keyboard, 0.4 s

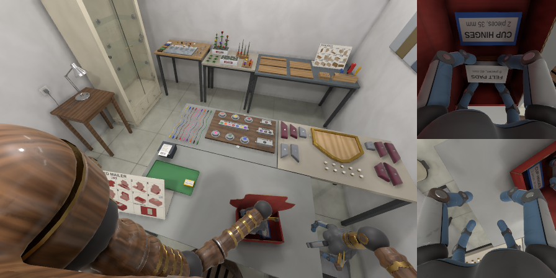R 557 954 124, -11 99 9, -15 -10 98, 90, tips 0 -55 179, 54 0 178, 0 55 179, -54 0 179. L 254 1082 235, 0 100 0, 66 0 -75, 75, tips 0 48 178, 47 2 178, -2 -47 178, -48 -3 178. Base. Camera 1132, 0 76 64, 100 0 0

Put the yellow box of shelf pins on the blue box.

L> a1 r1 w1 z13 thumb 0 3 1 index 1 -1 1 middle 1 -3 1 ring -3 2 1
